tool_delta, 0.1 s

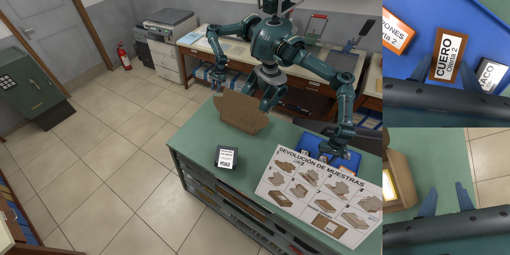R 93 795 1002, -22 94 -27, -79 -1 61, 36. L 641 916 469, -8 98 -17, -93 -1 38, 54. Base. Camera 1786, -8 76 64, 100 10 0

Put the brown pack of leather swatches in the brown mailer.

L501503489500500500498 B500500500
